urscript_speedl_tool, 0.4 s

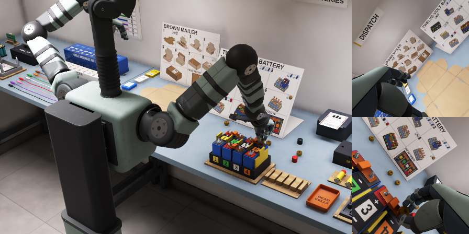R 264 961 1479, -1 100 1, 56 -1 83, 14, tips 13 26 104, 20 54 105, 5 52 105, -8 36 48. L -278 686 1843, 0 100 0, -63 0 -78, 81, tips 13 10 103, 18 -89 104, 3 -89 105, -11 -90 102. Base. Camera 1087, -3 50 87, 100 6 0

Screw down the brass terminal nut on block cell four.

speedl(in_tool([0.003, 0.002, -0.001, -0.01, -0.02, 1.82]), a=5) # right
rq_move(253) # right
set_thumb([-0.002, 0.010, -0.005]) # right
set_index([0.000, -0.003, -0.002]) # right
set_middle([0.001, -0.004, -0.001]) # right
set_ring([0.000, 0.000, 0.000]) # right
speedl(in_tool([-0.003, -0.001, 0.001, 0.00, 0.00, 0.00]), a=5) # left
rq_move(0) # left
set_thumb([0.000, 0.000, 0.000]) # left
set_index([0.000, 0.000, 0.000]) # left
set_middle([0.000, 0.000, 0.000]) # left
set_ring([0.000, 0.000, 0.000]) # left
set_base([0.000, 0.000, 0.000])
